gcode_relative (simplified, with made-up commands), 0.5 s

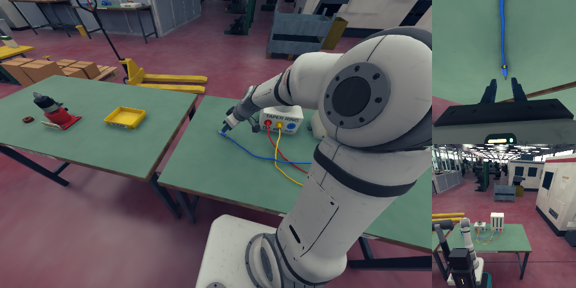R 499 249 842, 21 42 -88, -90 44 -1, 32. Base. Camera -1 170 1308, 63 17 -76, 26 -97 0

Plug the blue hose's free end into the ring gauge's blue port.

G91 G1 X2.2 Y7.5 Z-40.4 A0.0 B0.1 C-0.5 S31.8
